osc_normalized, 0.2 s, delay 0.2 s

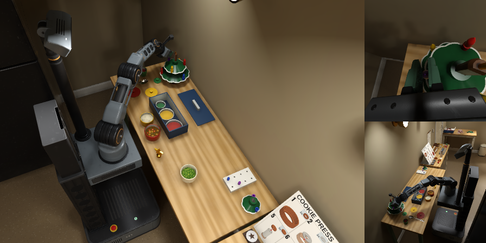R 606 493 180, 72 22 -66, 30 -95 0, 13. Base. Camera -36 -858 1397, 31 53 -79, 90 -44 6

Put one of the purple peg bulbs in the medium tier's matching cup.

[0.001, 0.000, -0.032, 0.000, 0.000, 0.000, 0.82, 0.000, 0.000, 0.000]
